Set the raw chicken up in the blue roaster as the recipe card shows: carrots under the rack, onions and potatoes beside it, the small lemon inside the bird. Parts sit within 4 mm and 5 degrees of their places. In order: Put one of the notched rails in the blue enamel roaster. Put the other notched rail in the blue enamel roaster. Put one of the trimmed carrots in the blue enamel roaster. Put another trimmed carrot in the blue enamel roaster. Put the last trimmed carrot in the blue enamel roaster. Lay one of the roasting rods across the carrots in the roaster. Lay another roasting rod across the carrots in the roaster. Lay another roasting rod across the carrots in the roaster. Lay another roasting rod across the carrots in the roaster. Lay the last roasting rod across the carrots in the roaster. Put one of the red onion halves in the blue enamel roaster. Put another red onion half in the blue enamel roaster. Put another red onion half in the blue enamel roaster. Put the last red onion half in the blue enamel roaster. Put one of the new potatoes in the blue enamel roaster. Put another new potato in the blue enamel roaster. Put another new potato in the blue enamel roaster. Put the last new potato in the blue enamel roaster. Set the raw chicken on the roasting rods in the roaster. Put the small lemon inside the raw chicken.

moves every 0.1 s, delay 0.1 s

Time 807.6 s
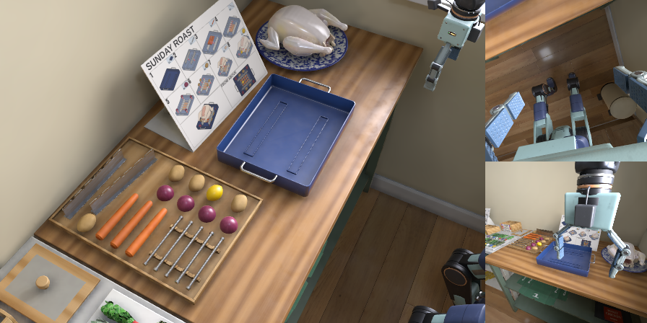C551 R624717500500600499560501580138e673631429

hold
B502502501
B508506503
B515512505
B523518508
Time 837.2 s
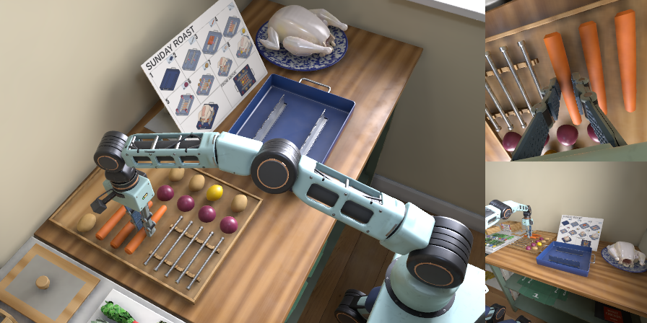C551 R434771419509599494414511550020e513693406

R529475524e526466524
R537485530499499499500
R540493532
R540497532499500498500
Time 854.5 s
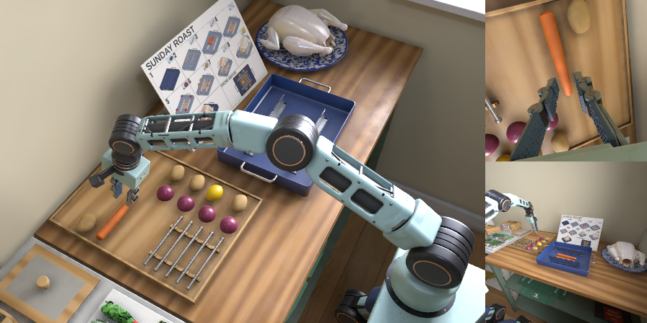C551 R419765436478597512416475549028e520681410

R497527503
R498520501
R499513501
R499506501
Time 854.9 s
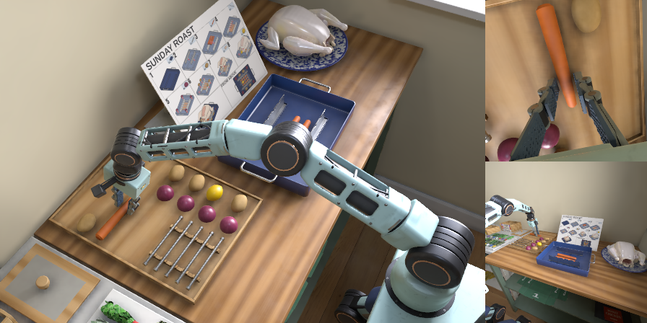C551 R418775437478597512416475549028e518688412

hold
hold
R500501500500500500488
hold
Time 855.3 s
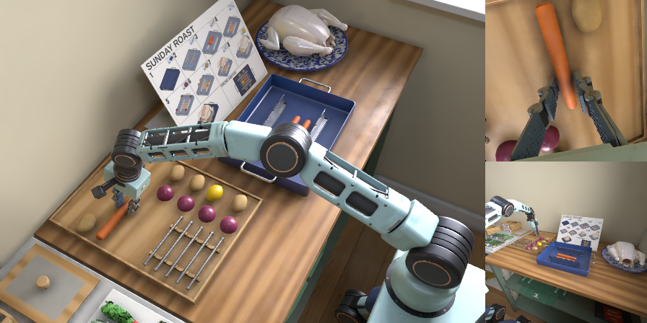C551 R418775437478597512416475549027e517688412

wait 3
R500500500500500500496
hold
hold
R500492500
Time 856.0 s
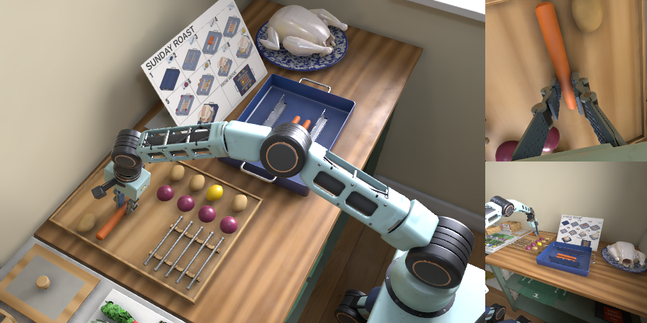C551 R418776437478597512416475549020e517688412

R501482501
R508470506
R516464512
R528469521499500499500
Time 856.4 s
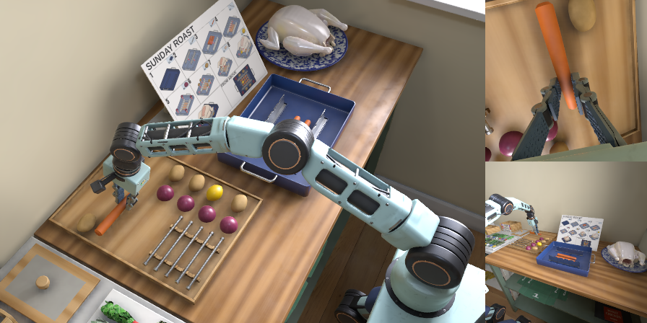C551 R420766439478597512416475548020e522680413

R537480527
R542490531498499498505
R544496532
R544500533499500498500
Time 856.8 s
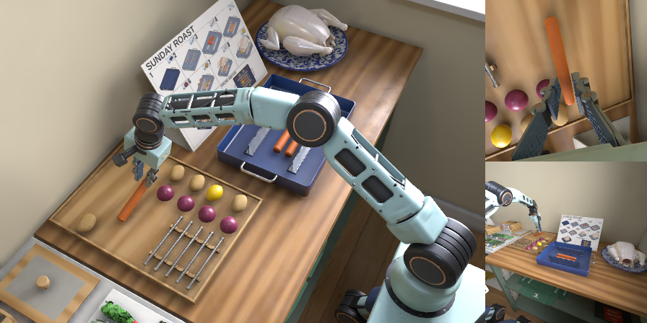C551 R434758449479597511416476548021e532671419

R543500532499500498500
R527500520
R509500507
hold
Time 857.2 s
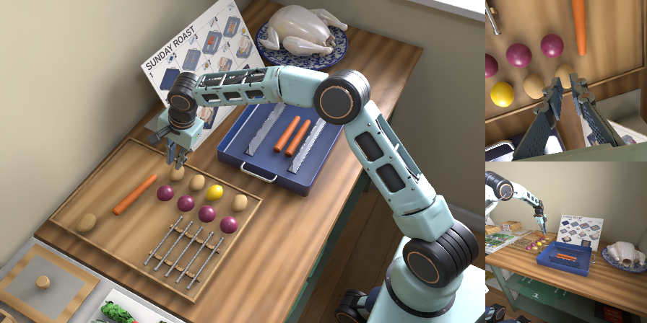C551 R451758462480598510415478548016e544665425

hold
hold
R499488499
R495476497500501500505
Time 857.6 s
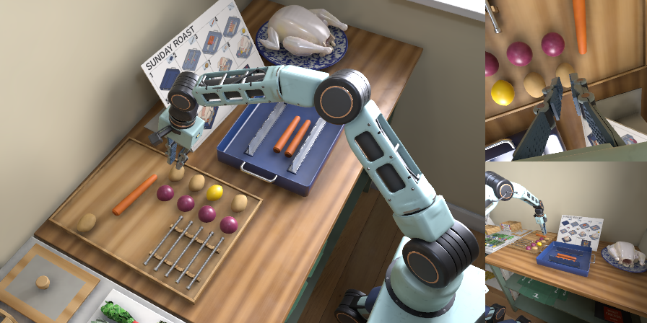C551 R451758462481598509415479548016e544664425

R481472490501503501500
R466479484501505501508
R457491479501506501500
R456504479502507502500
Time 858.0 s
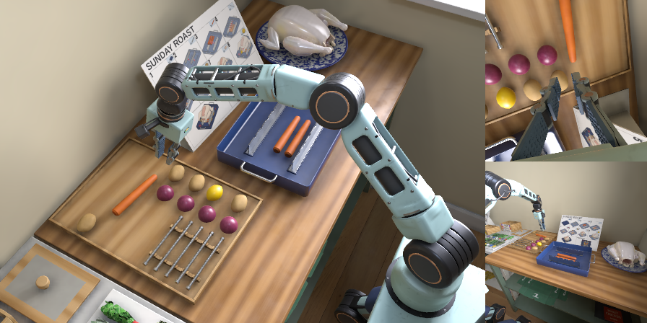C551 R440747457480597511418477553025e535668419

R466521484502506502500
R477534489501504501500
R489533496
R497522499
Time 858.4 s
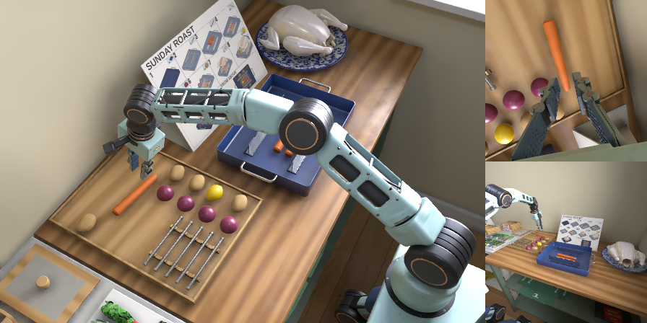C551 R428756450480597514423476558025e525677415

R501511500
hold
hold
R500499500
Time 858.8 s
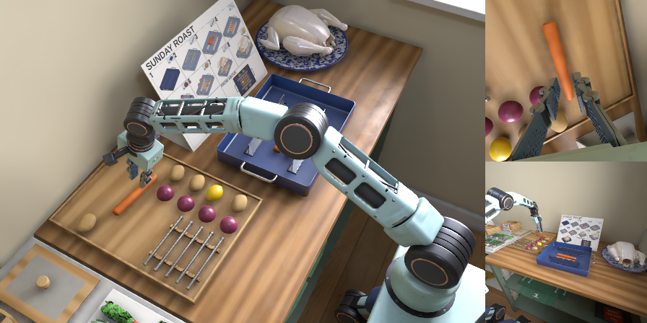C551 R427762450480597515423475559025e525678415

R500501500
R499510501
R498519501
R496525501
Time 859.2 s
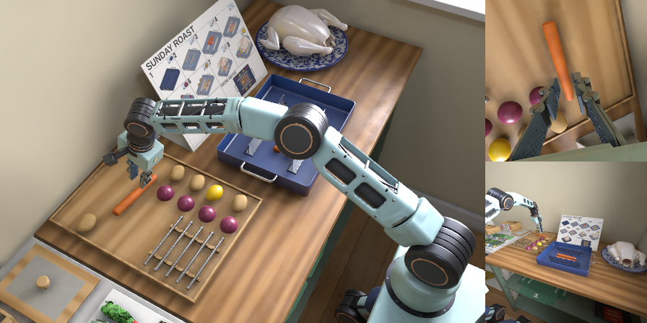C551 R427765450480597515423475558025e524680416

R496527502
R498521502500500501500
R499513502
R500505501
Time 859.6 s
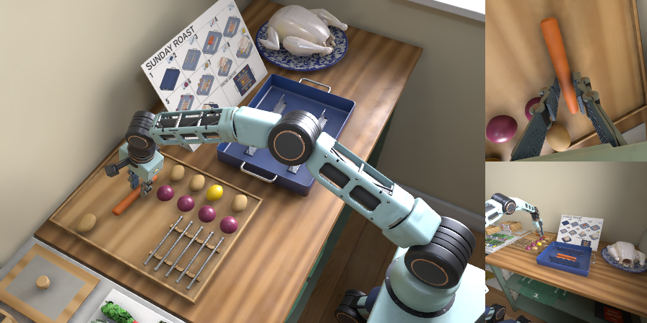C551 R426774451480597514423475558025e522685417

hold
hold
R500500500500500500492
hold
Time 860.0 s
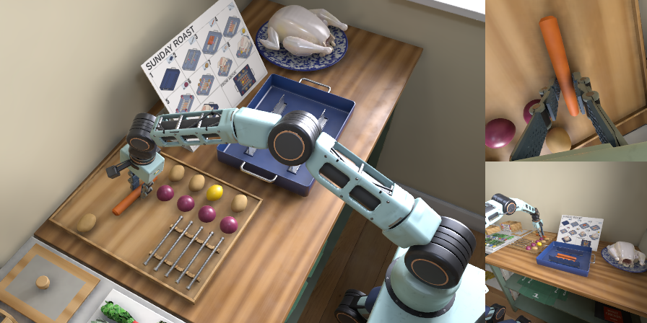C551 R426776451479597515423475558025e522685417

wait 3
R500500500500500500495
hold
hold
R500493500
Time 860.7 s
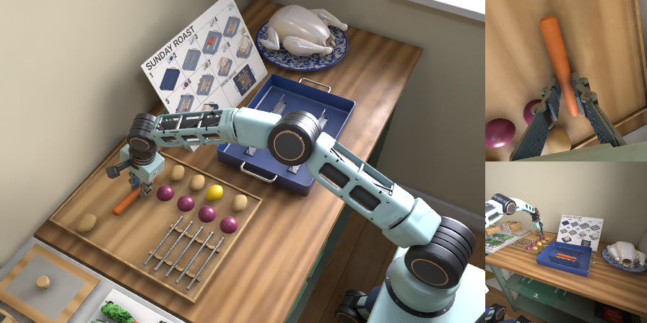C551 R426776451479597515423475558021e522685417

R501483501
R507470504
R515464509500499499500
R527469517499498499500
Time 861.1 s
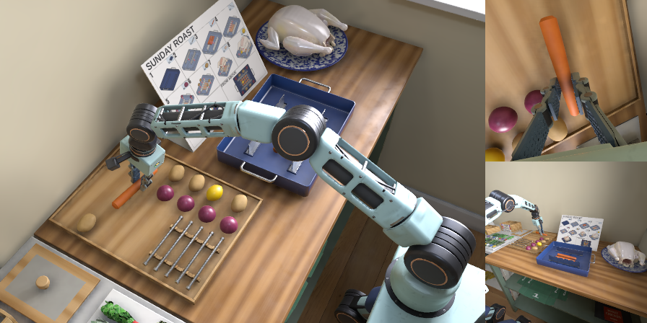C551 R428767452479597515423474558021e524681417

R537479524498498499500
R542489527498498498500
R544495528499498498500e531483519
R543499528499498498500
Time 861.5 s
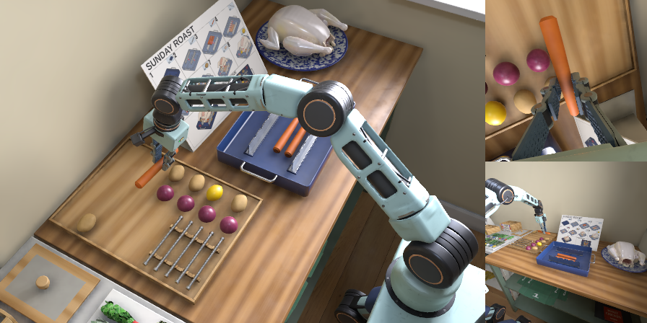C551 R444758463480597513421477556021e536670422

R544499529499498498500
R544500528499498498500
R544500528499498498500
R544500528499498498500
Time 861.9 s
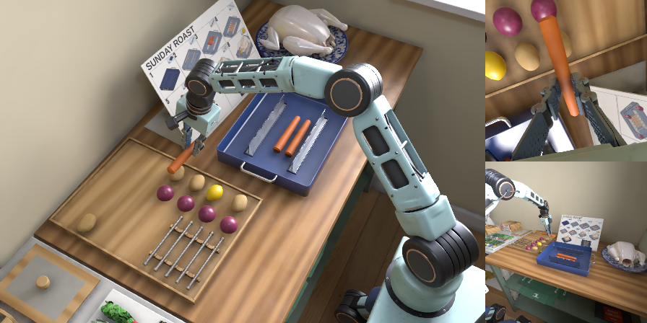C551 R463758475482598511418479554021e549664429

R544500528498499498500
R544500528499498498500
R545500528499498498500
R543500528499498498500
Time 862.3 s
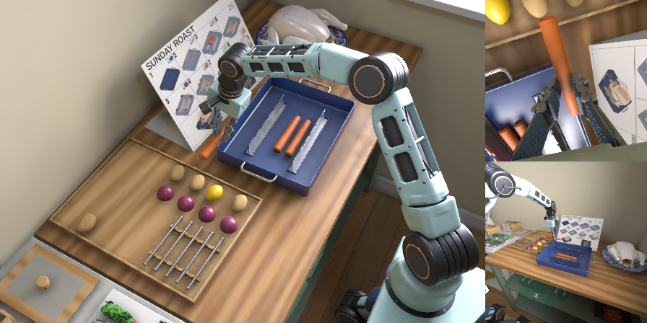C551 R483758488484598509416482551021e561661434

R544500528499498498500
R543500528499498498500
R544500528499498498500
R544503528499498498500
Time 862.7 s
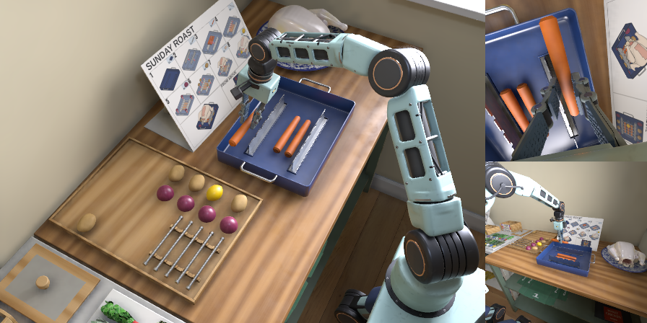C551 R505758502486599506414485549021e574661439

R543506528500499498500
R538515524500499498500
R531524520500498498500
R518525512500499499500e509514512
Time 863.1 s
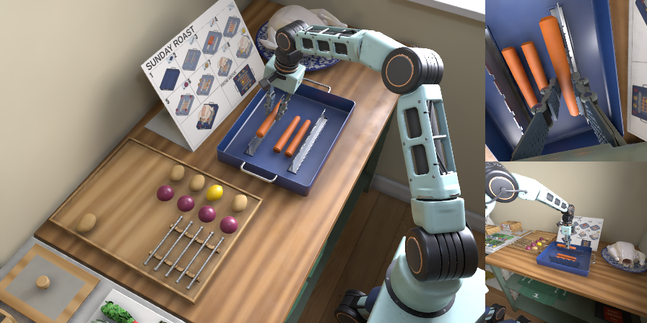C551 R520763511488599505413487547021e580664442

R507521504
R500511500
hold
hold
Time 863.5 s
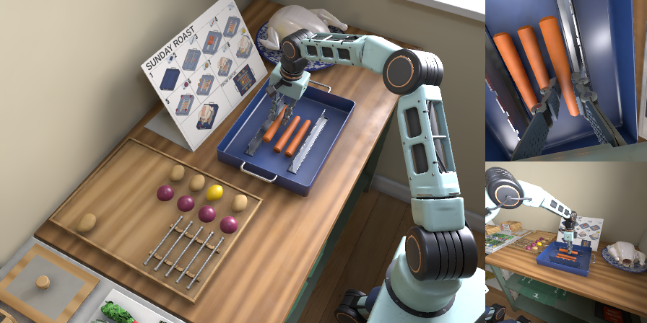C551 R523770513489599505412488547021e582669446

hold
R500508500
R500516500499500500500
R500517500
R500512500
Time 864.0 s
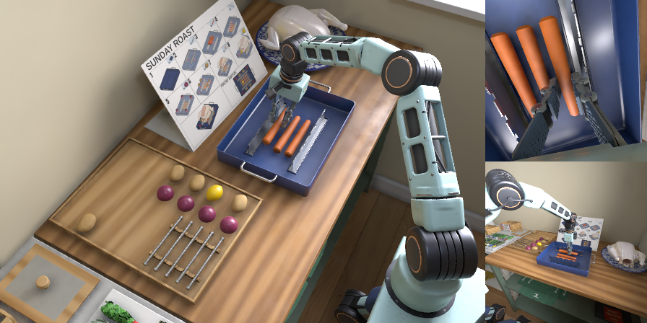C551 R523775513489599504412488547021e582671447

hold
R500501500500501500510
R500500500500501500505
R500500500
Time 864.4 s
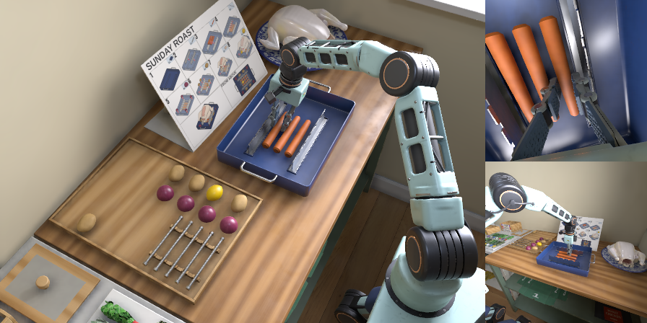C551 R523777513489599505413488547026e581672447

hold
hold
hold
R500488500
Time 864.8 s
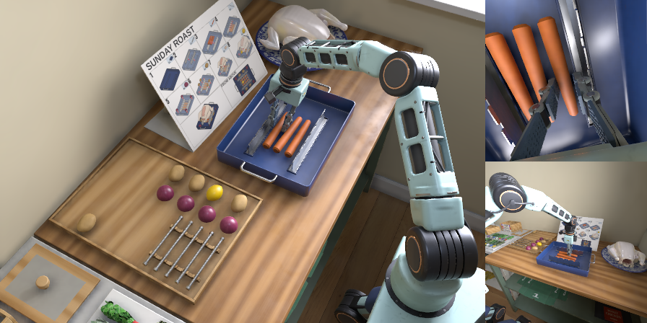C551 R523777513489599505413488547026e581672447

R499475497
R493468485
R485470471
R479479460499500499500
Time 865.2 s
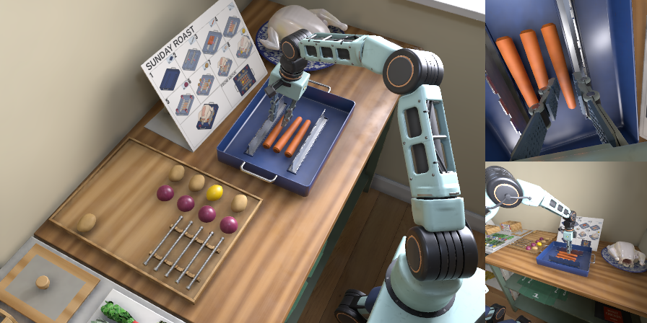C551 R521767509489599505413488547026e582663442

R478489456499500498497
R477496455499500498497
R476498454499500499497
R477500454499501499500
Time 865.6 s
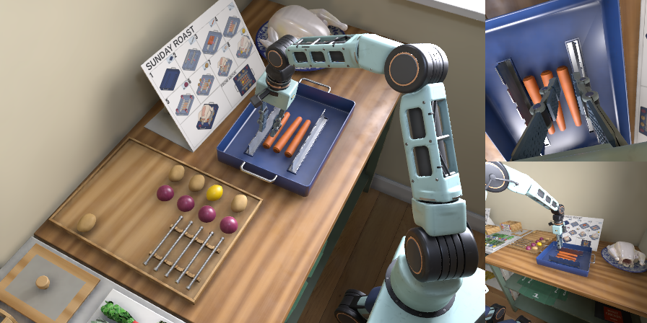C551 R511762489491600504413490548023e577654433

R477500455499501499500
R477500455498500498500
R477500454
R476500453499500499500
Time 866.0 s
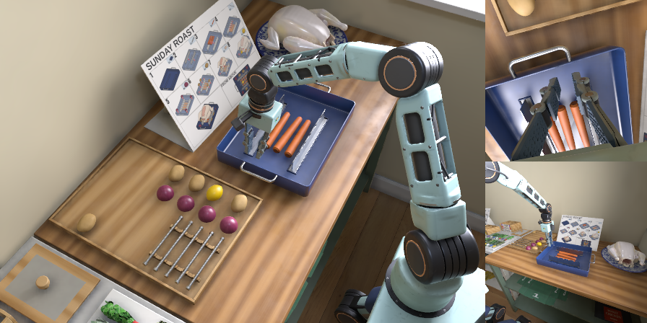C551 R502762472493600503413492548023e572650427

R477500454499500499500
R477500454499500499500
R476500454499501499500e485498489
R476500454499501499500
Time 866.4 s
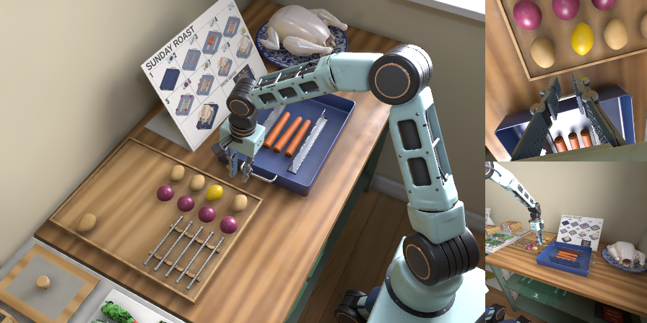C551 R492762451495600502413494549023e565647420

R476501454498500499497
R477500455
R477500454499500499500
R477500454499500498500
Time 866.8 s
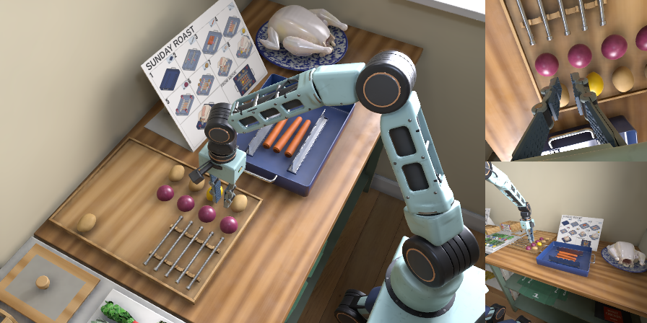C551 R480762428497600501413497549020e555647413

R476500454
R477501455499501499500
R479501458499501499500
R484503469
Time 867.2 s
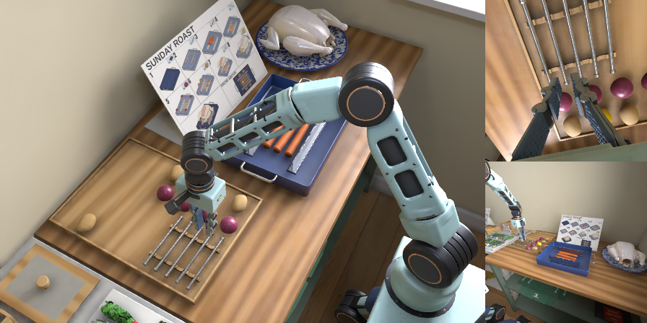C551 R470762408500600500413500550020e546649407

R490503480499500500500
R495502490
hold
hold
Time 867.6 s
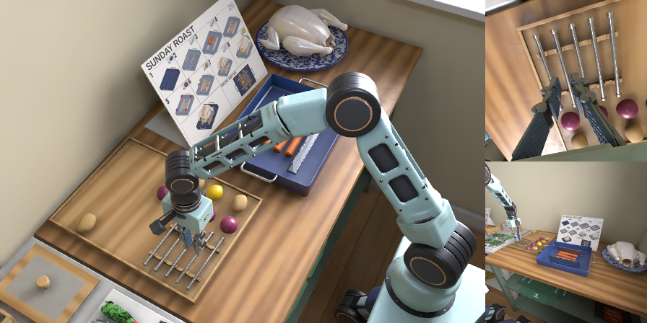C551 R466763400500600500414501550020e543651405

hold
R500509500
R501518500
R501524500
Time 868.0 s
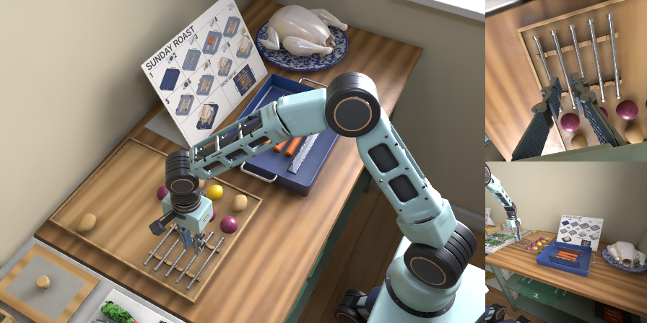C551 R466766400500600499414500550020e542652406

R500524500
R500519500
R500512500
R500505500
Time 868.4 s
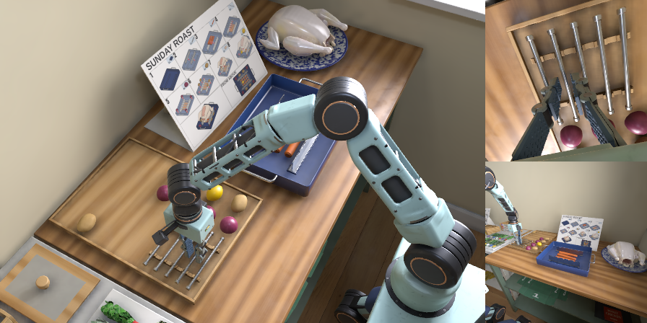C551 R466775400500600499414501550020e538655407

hold
hold
R500500500500500500480
hold
hold
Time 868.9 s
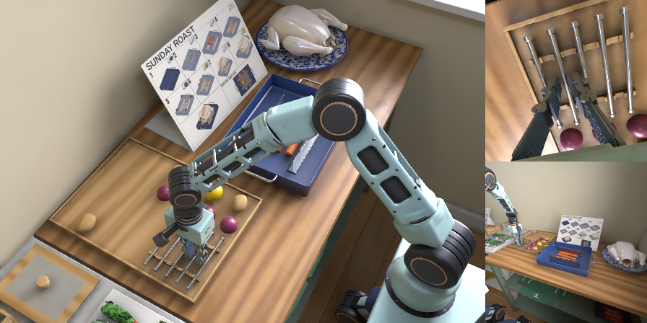C551 R466776400500600499414500550019e538655407

hold
hold
hold
hold
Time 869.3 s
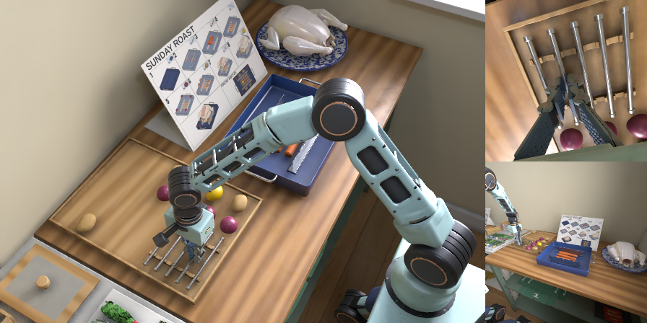C551 R466776400500600499414500550006e538655407

hold
R500492500
R501482502
R507472511500504500500
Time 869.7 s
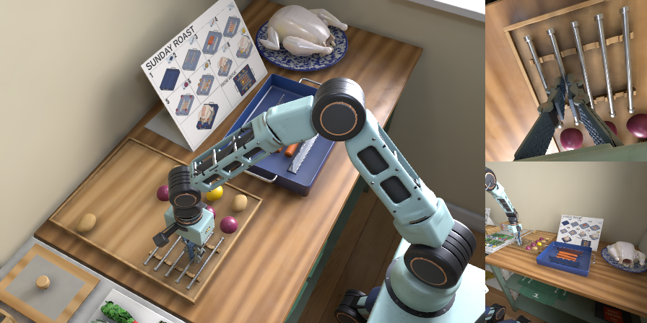C551 R466775400500600499414500550006e539655407

R514468522500508500500
R520474534500512500500
R525485543500515499500
R527495547500516499500e522494512
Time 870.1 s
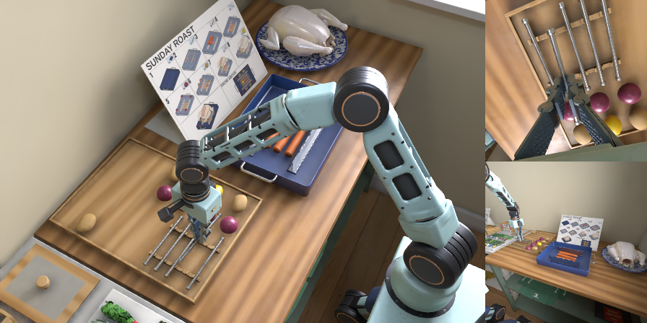C551 R472762410499600500420500560006e548648407

R528498548500517500500
R528499547500517500500
R527499547500517499500
R528500547500517499500
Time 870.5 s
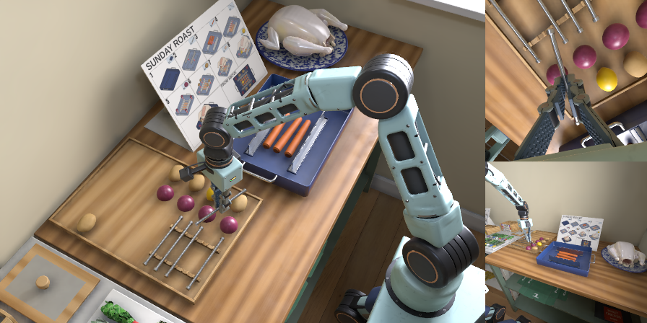C551 R485761433500600499440500580006e559645413

R528501547501517500500
R527500546501517500500
R528500547500517500500
R528500547500516499500
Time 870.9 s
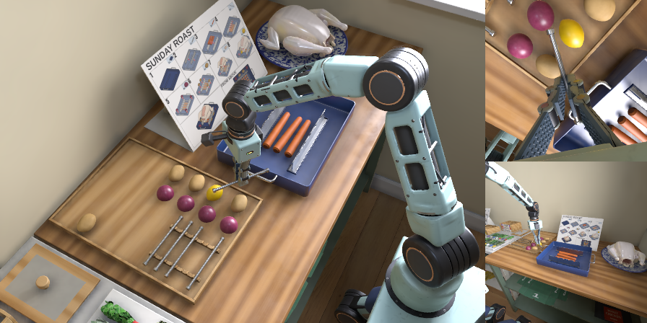C551 R497761454500600499463501593006e564646417

R528500548501517499500
R527500546501517500500
R528500547501517500500
R528499548501517500500
